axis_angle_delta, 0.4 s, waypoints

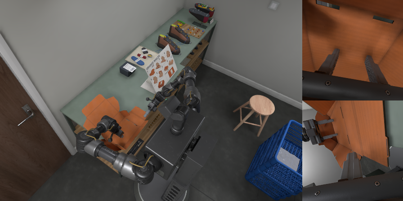R 398 -222 38, 7 91 -41, 2 -42 -91, 0. L 468 36 17, 1 -24 -97, 100 3 0, 58. Base. Camera -88 520 1443, 31 -52 -80, -81 -58 6

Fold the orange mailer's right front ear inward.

right position: -5.7 1.9 -1.9; rotation: 0.64 0.31 0.71 0.4; gripper: 0.1
left position: 0.1 0.0 -1.2; rotation: -0.80 -0.59 0.09 0.1
base: 0.0 0.0 0.0
